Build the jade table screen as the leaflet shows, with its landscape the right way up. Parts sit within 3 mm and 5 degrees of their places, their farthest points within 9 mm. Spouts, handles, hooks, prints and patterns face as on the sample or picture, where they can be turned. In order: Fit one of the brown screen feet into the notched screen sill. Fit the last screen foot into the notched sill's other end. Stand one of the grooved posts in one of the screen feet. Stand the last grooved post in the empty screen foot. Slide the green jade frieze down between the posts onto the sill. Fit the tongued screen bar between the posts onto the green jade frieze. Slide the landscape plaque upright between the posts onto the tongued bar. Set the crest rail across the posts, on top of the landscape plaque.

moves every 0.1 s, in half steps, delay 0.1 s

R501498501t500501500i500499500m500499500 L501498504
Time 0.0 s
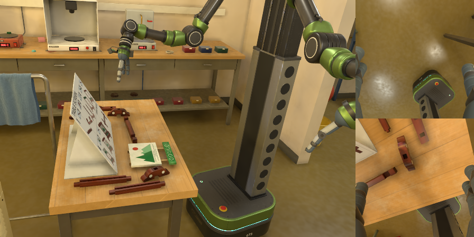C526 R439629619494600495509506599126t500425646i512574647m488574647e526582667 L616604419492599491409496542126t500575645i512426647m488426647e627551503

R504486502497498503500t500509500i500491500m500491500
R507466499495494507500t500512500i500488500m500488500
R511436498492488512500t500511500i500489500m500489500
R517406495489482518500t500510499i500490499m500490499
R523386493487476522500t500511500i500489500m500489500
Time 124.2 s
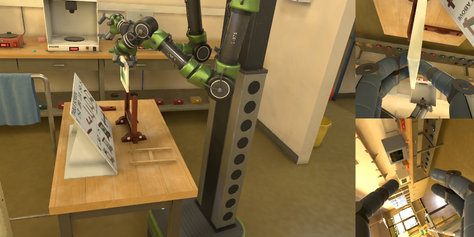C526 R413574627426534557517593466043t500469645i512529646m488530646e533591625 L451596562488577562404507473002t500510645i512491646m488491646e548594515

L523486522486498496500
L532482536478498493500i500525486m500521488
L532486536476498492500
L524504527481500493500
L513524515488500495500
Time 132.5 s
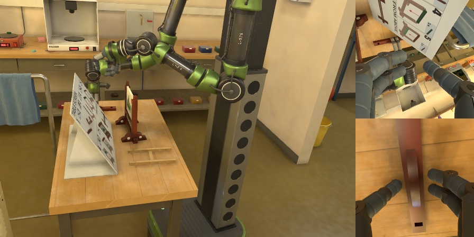C526 R402675619501600497525496403036t500473645i512526646m488526647e488592612 L433597542449574545414458471022t500520645i512481646m488481646e556595513

R501502499m500501500
hold
hold
Rt500504500i500496500m500495500
Rt500505500i500495500m500494500
Rt500505500i500495500m500494500
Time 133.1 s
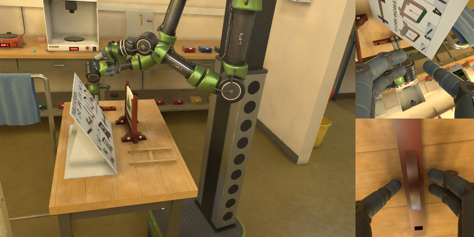C526 R402676619501600497525497403034t500474645i512525647m488525647e488592612 L433597543449574545414458472022t500520645i512481646m488481646e556595513

Rt500505500i500495500m500494500
Rt500505500i500495500m500494500
Rt500505500i500495500m500494500
Rt500499500i500495500m500499500
Rt500506498i500496499m500494498
Rt500518492i500488495m500486494
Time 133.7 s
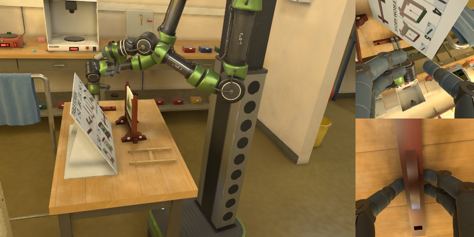C526 R402676619501600497525496403024t500478646i512518647m488518648e488592612 L433597543449574545414458471022t500520645i512481646m488481646e556595513

R503496500t500528486i500481491m500479490
R503476500t500529485i500479490m500477489
R503454500t500527487m500477490
R510436499499492501500i500478491m500476490
R519428497499482501500
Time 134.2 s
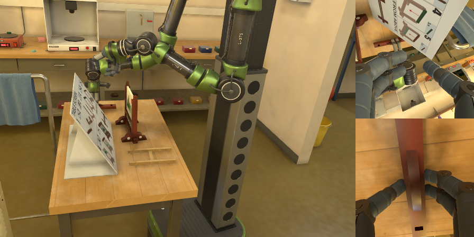C526 R402672619501600497525496403020t500481644i512518646m488518647e489592612 L433597543449574545414458472022t500520645i512481646m488481646e556595513

R533426495499470501500
R540426494499462501500
R546426491499456501500
R549424491497454503500
R550424487497454503500
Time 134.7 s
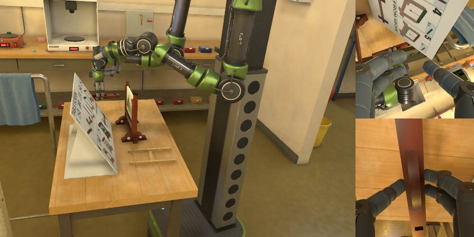C526 R409657617501600495548496412020t500481644i512518646m488518647e501594613 L433597543449574545414458472022t500520645i512481646m488481646e556595513

R552424486497454503500
R552426483499454501500
R552426480499454501500
R548428476499454501500
R546430470499454501500
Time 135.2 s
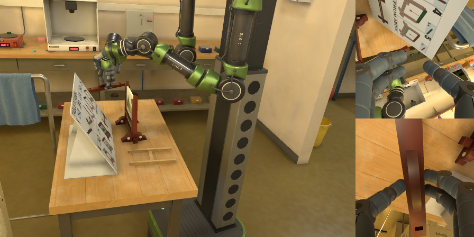C526 R420641614501600494574495433020t500481644i512518646m488518647e516594615 L433597543449574545414458471022t500520645i512481646m488481646e556595513

R543434464500454500500
R541436458500454500500
R540438451500454500500
R538440447500454500500
R538442444500454497500
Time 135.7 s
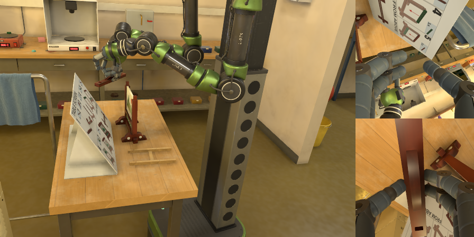C526 R428627606502600495593496462020t500481644i512518646m488518647e525593617 L433597543449574545414458471022t500520645i512481646m488481646e556595513

R537446443500454497500
R539450441501454499500
R540458440501454501500
R544468439501454501500
R549478440501454501500
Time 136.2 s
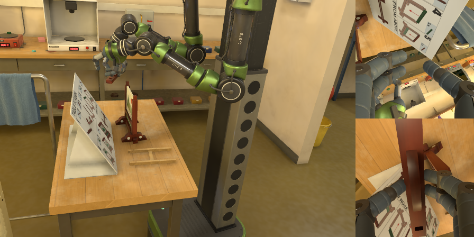C526 R436616593504600498600496496020t500481644i512518646m488518647e527593620 L433597542449574545414458471022t500520645i512481646m488481646e556595513

R550492442503454500500
R551504446503456500500
R546516453500460500500t500526488i500477490m500476489
R540522464500468500500
R528518477500480500500
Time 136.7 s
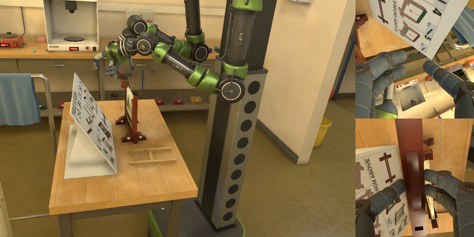C526 R446616582504600501596496528020t500481644i512518646m488518647e530592625 L433597542449574545414458471022t500520645i512481646m488481646e556595513

hold
hold
hold
R512496486
R524492473501500499500
R538488455503500497500
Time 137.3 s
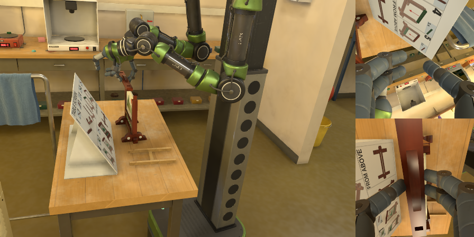C526 R449618579504600501594496534020t500481644i512518646m488518647e532591628 L433597542449574545414458471022t500520645i512481646m488481646e556595513

R542488449504500496500
R539500454
R529514466504502499500
R518522481
R509522492
